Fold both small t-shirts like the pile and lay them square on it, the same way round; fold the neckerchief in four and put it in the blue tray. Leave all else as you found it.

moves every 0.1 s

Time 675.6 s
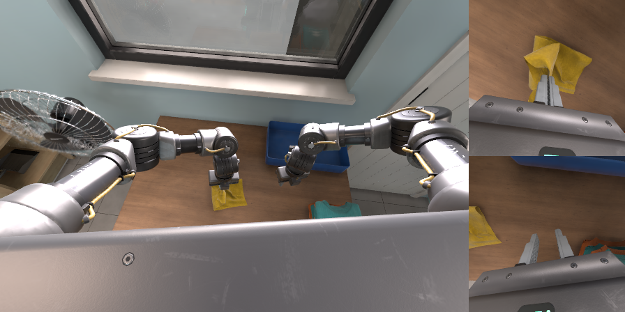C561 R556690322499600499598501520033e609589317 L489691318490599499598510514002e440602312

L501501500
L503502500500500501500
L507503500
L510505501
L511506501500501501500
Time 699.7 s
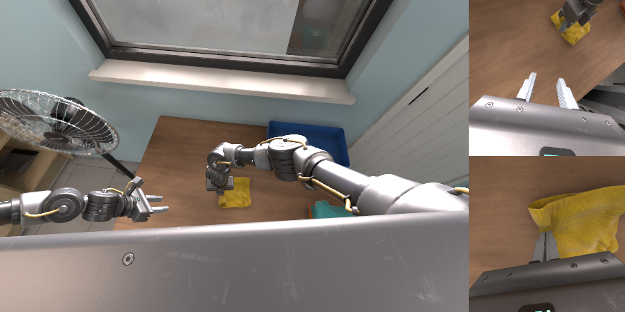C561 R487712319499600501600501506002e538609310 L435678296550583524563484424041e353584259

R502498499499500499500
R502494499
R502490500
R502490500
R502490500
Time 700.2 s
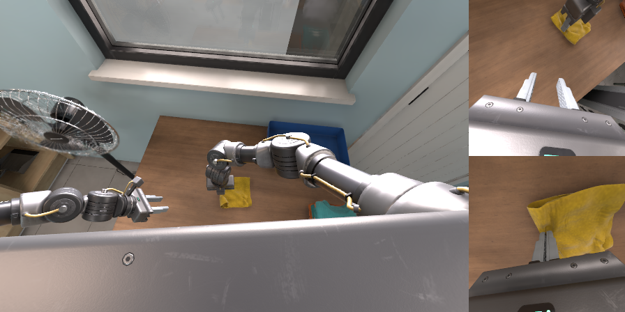C561 R488708319500600500600500506002e540608311 L435678296550583524563484424041e353584259

R502490500
R503490501
R504490500
R504490500
R504490501
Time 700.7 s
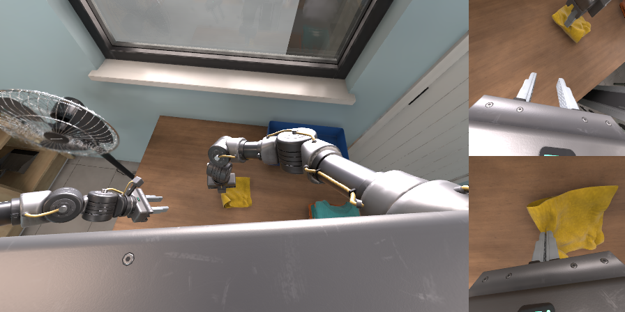C561 R489703319500600500600500506002e544606314 L435678296550583524563484424041e353584259

R504491501
R504492501
R504494500
R502496500
R501498500
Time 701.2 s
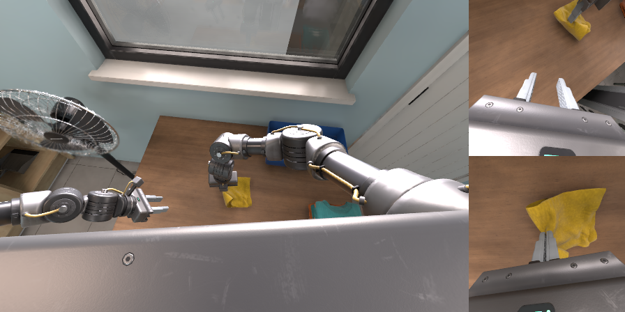C561 R491700320500600500600500506002e546605316 L435678296550583524563484424041e353584259

hold
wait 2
R499500499
R497500499
R494501499
R492501499
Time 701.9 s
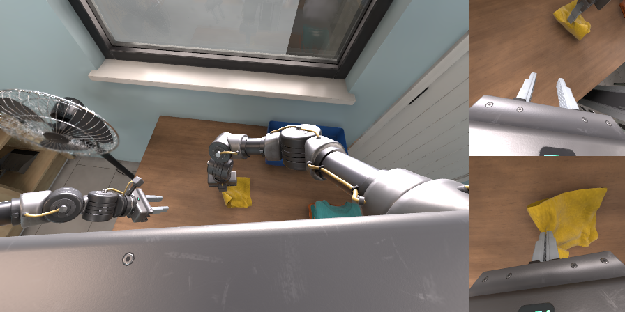C561 R490700319500600500600500506002e545605315 L435678296550583524563484424041e353584259

R491502499
R491503499
R492505498
R493505498
R493506499
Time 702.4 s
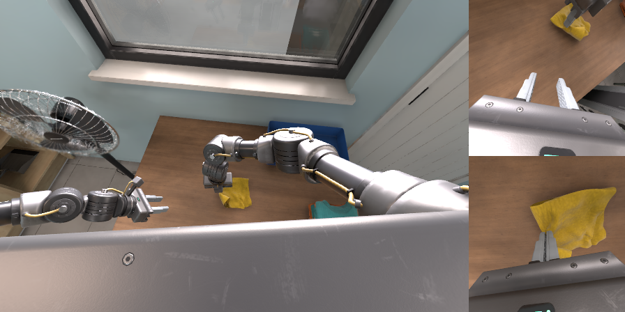C561 R486702319500600500600500506002e540605313 L435678296550583524563484424041e353584259

R493507499
R495509499
R497510499e495507492
R498511499
R500510499
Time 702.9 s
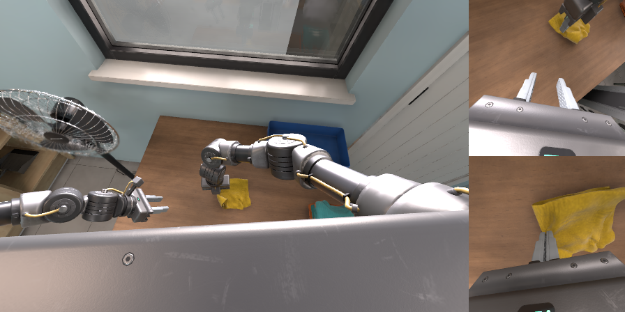C561 R483706318500600499600500506002e536608310 L435678296550583524563484424041e353584259

R501509500
R501509500
R501507500
R501504500
hold
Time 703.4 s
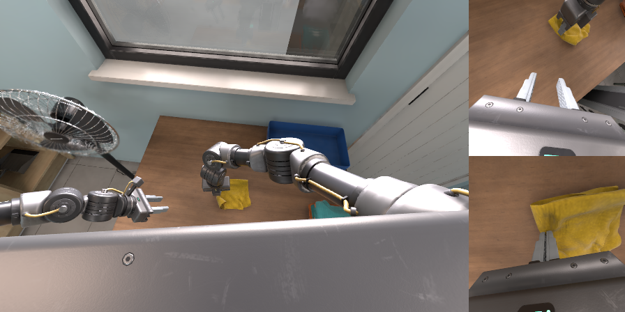C561 R483710318500600500600500506002e535609308 L435678296550583524563484424041e353584259

hold
hold
R500501500
R500503500
R500504500
R500504500
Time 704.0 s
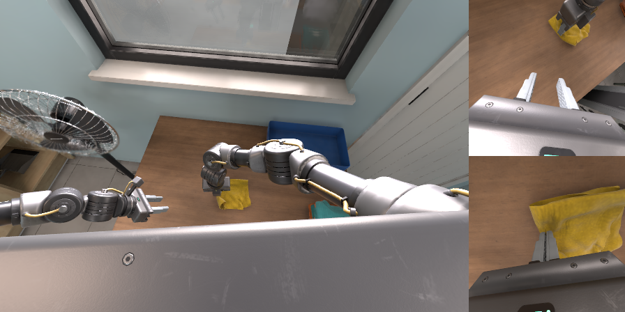C561 R484711318500600500600500506002e535609307 L435678296550583524563484424041e353584259

R500503500
hold
R500501500500500500510
hold
hold
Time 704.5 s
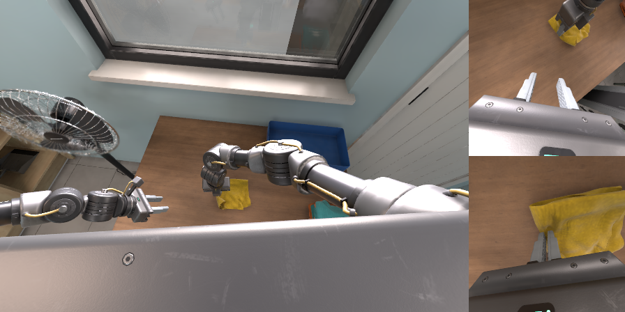C561 R483712318500600500600500506012e534609307 L435678296550583524563484424041e353584259

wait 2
R501499500
R501499500500500500505
R500500500
R500501500
R500501499
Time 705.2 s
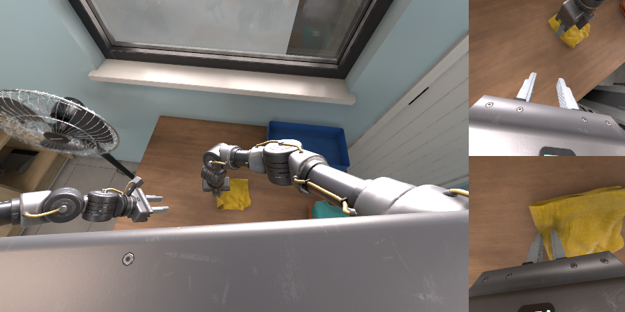C561 R483712318500600500600500506017e534609307 L435678296550583524563484424041e353584259

R500501499500500500505
hold
R501501500
hold
R500501500500500500505
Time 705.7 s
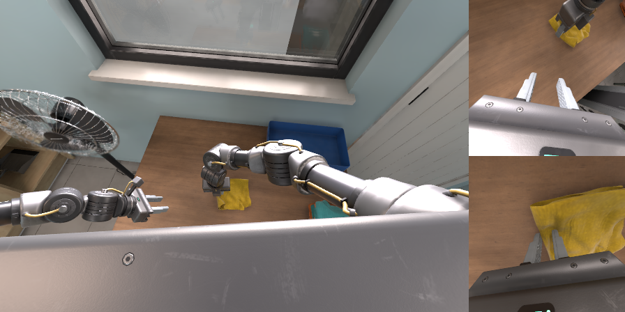C561 R483712318500600500600500506027e534610307 L435678296550583524563484424041e353584259

hold
hold
R501501500
R501501500500500500505
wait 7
R500500500
R501499500
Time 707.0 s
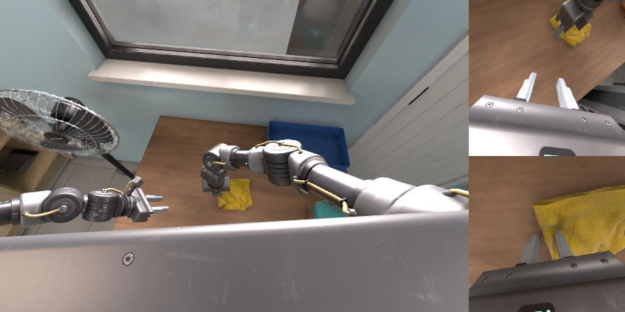C561 R483712318501600500600499506032e534610307 L435678296550583524563484424041e353584259

R501497500
R501495500
R500493500
R500491500
R500489501
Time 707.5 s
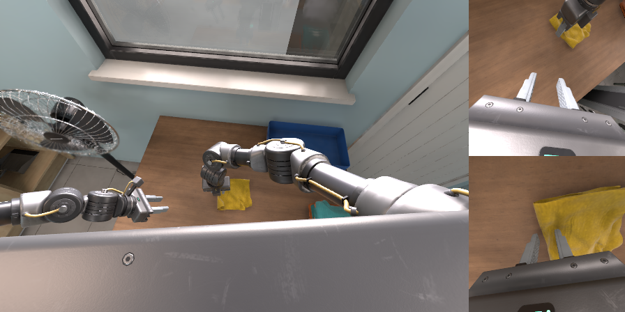C561 R484709318501600500600499506032e536609308 L435678296550583524563484424041e353584259

R500488501
R500490500500499500500
R500491500500497500500
R500493500500491500500
R500495501500486500500
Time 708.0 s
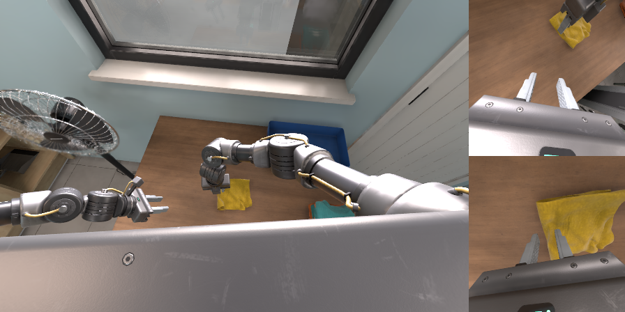C561 R484704318500600500599500512032e538607311 L435678296550583524563484424041e353584259

R500496501500483500500
R500496502500482500500
R501496503500482500500
R501496503500482500500
R501497504500482500500
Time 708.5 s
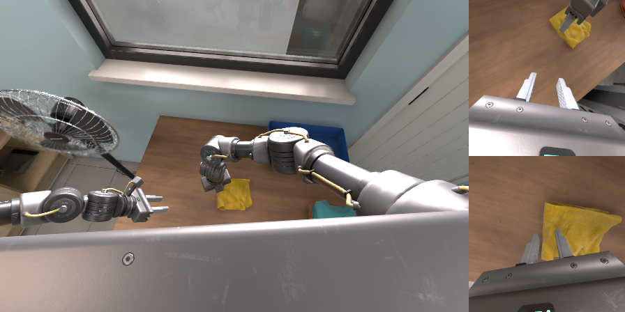C561 R484702319500600500591500541032e537604313 L435678296550583524563484424041e353584259

R500497504500482500500e496490506
R500498504499482500500
R501497505499482500500
R502498505500482500500
R501498505500482500500
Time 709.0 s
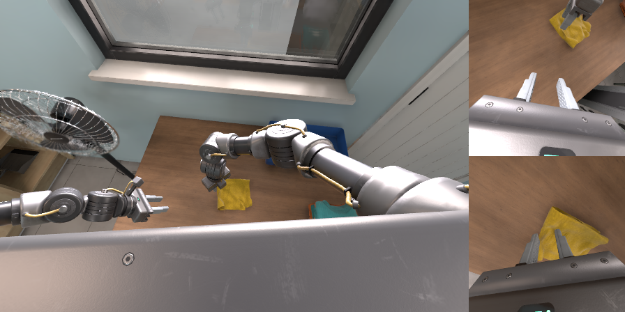C561 R484701322500600500573500568032e536600316 L435679296550583524563484424041e353584259

R501499505500482500500
R501499505500483500500
R501499504500483500500
R500499504500482500500
R500500504500482500500
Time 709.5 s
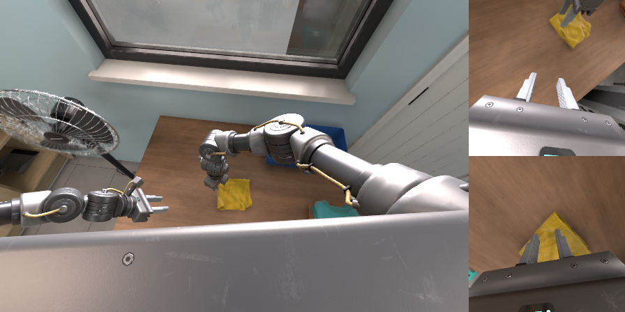C561 R484701324500600500549500587032e535597317 L435679296550583524563484424041e353584259

R501500503500482500500
R501500503500482500500
R500500504500482501500
R500500504500482500500
R501500504500482500500
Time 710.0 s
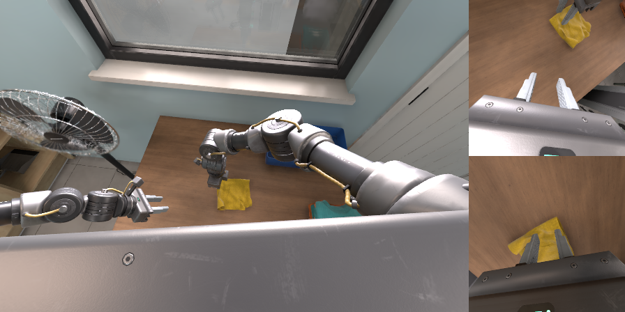C561 R484701326500600500519500598032e533595318 L435679296550583524563484424041e353584259

R501500504500482500500
R501500504500482500500
R500500503500482500500e500501499
R500500503500483500500
R501500503500483500500
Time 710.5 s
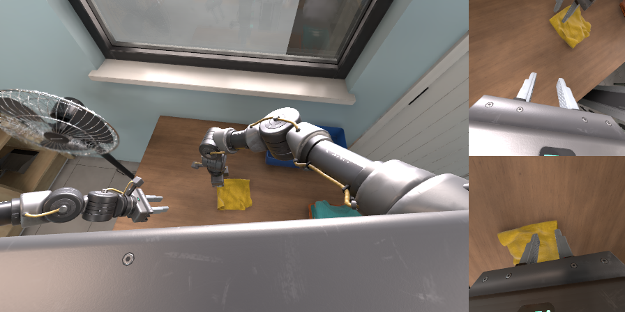C561 R485701328500600500487500599032e532594318 L435679296550583524563484424041e353584259

R500500504500482500500e500500499
R500500504500482500500e501503498
R500501503500482500500
R500501504500482500500
R500501504500483500500e499501499
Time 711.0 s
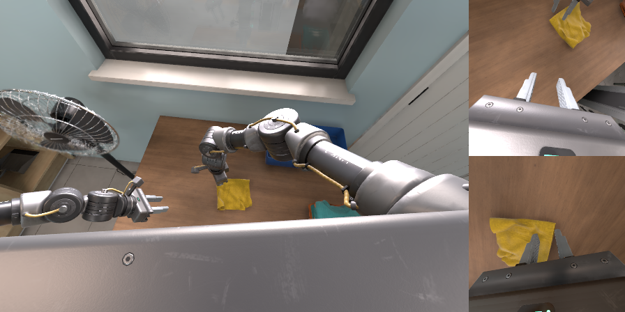C561 R484701330500600500457501590032e531594318 L435679296550583524563484424041e353584259

R501500504500483500500e501502499
R501501503500484500500e501502499
R500501503501486500500
R500501502500488500500
R500500502500490500500
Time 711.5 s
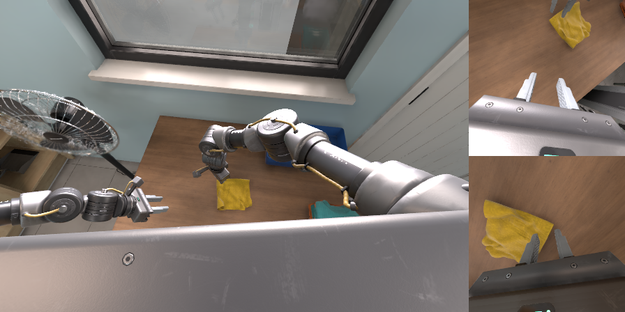C561 R484701331500600500434500575032e531594317 L435678296550583524563484424041e353584259

R500500502500491500500
R500501502500492500500
R500501501500494500500
R500500501500496500500e502502498
Re503504498
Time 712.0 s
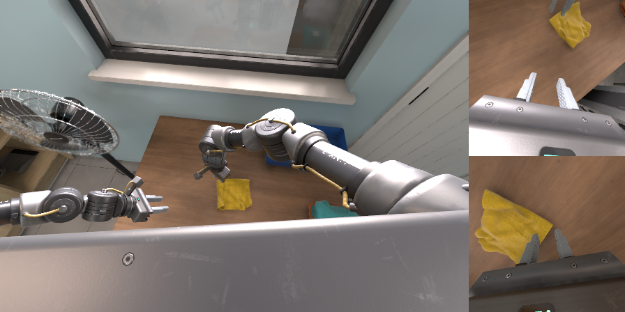C561 R484702332500600500425500567032e530594317 L435678296550583524563484424041e353584259

R501500500
hold
hold
hold
R501500498 B501500501
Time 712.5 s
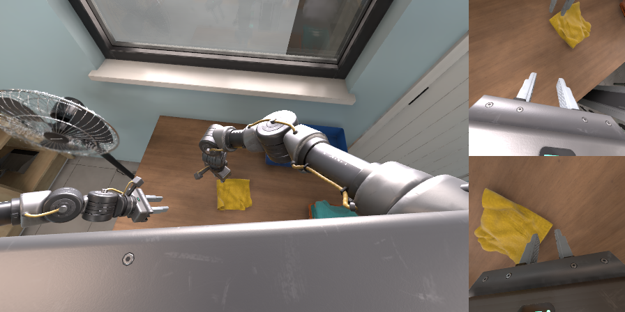C561 R485702332500600500425500566032e530595317 L435678296550583524563484424041e353584259

R503500496 L500500499 B503500504
R504500493 L498500498500499500500 B507500508
R505500491500501500500 L496500497500498500500 B510500512
R505501489500502500500 L496500497500498500500 B512500514
R507501489500502500500 L497500497 B512500514
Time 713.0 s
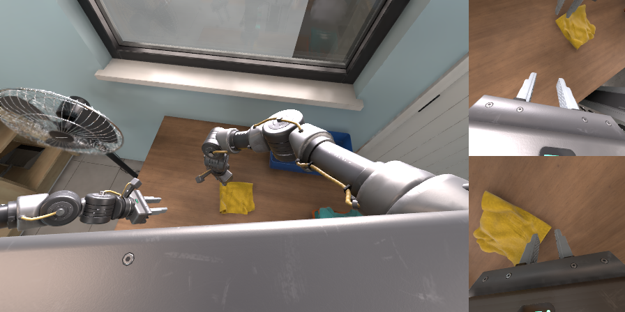C561 R487702328500600500426500568032e535596317 L434678295550583525564484425041e353583257

R509500488500502500500 L498500498500499500500 B512500514
R509499490500502500500 B510500512
R509500493500502500500 L501500500500500500500 B507500509
R508500496500502500500 L503500502500501500500 B504500504
R508500498500502500500 L505499503500502500500
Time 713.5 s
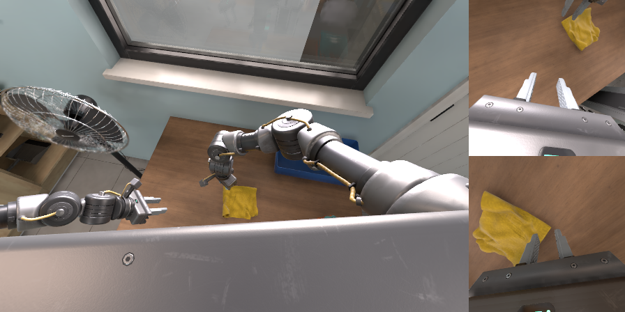C561 R491702324500600500429500570032e540597319 L434679295550583525564484425041e352583257

R506499500 L505499503
R504500501500501500500 L503500502500501500500
R502500500 L501500502
hold
hold
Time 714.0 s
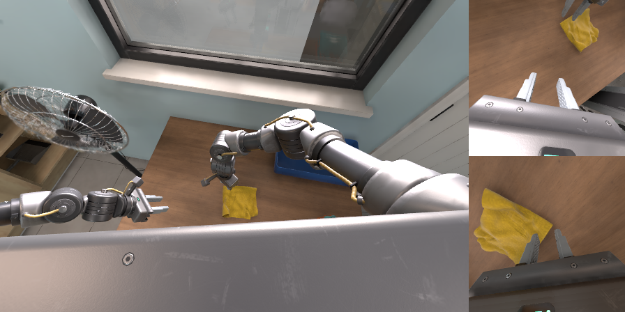C561 R492702324500600500430500571032e542597320 L435678296550583524563484424041e353584258

hold
hold
R499503499499500499500
R497506499498500499506
R496510498498500498500
R496512498498500498500
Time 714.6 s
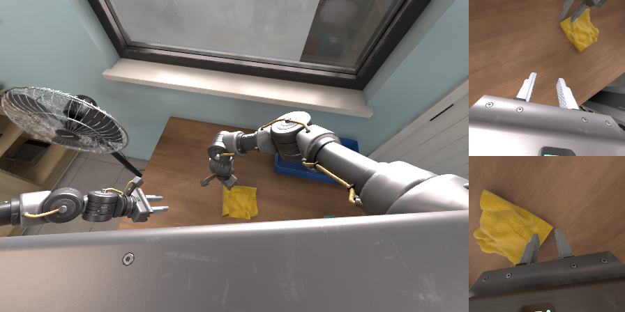C561 R491704324502600498430503571034e539598318 L435678296550583524563484424041e353584258

R498514498498500498500
R499514499498500499500
R500512501499500499500
R500509500
R500505500
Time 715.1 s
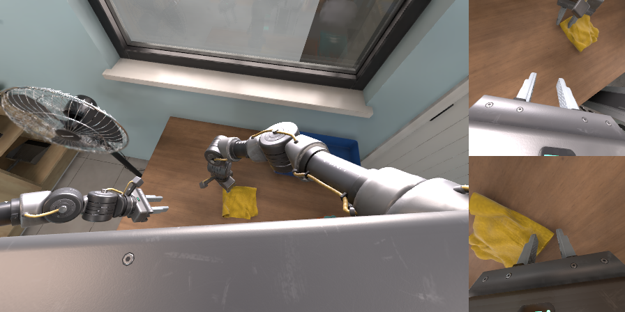C561 R491710323505600495430507571038e533602313 L435678296550583524563484424041e353584258

hold
R500500500
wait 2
R500501500
hold
R500502499
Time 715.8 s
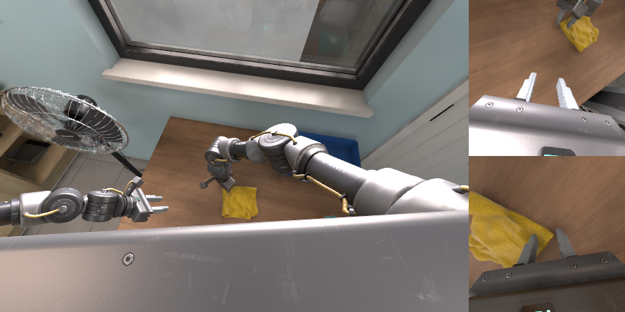C561 R491711324504600495430506571038e532602312 L435678296550583524563484424041e353584258

R500503499
R500503499
R501503500
hold
hold
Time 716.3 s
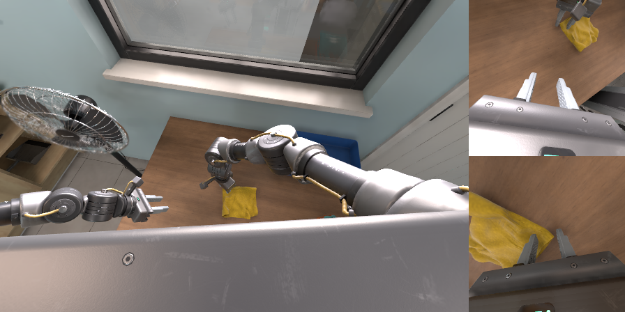C561 R491712324504600496430506571038e532603312 L435678296550583524563484424041e353584259

R501503500499500499497
R501502499
R502502499499500499493
hold
R503502498500500500496
